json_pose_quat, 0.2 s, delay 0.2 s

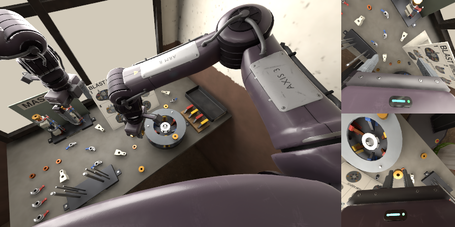R 413 54 944, 0 0 -100, -93 36 0, 26. L 511 258 1049, 0 0 -100, 94 -34 0, 110. Base. Camera 127 -13 1479, 55 -12 -83, -21 -98 0
{"right": {"position": [0.413, 0.054, 0.944], "rotation": [0.001, 0.564, -0.826, 0.000], "gripper": 0.026}, "left": {"position": [0.511, 0.258, 1.049], "rotation": [0.001, 0.819, 0.574, 0.000], "gripper": 0.110}, "base": [0.000, 0.000, 0.000]}

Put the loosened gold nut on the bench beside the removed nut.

{"right": {"position": [0.377, 0.073, 0.944], "rotation": [-0.001, 0.197, -0.980, 0.002], "gripper": 0.000}, "left": {"position": [0.511, 0.258, 1.050]}}
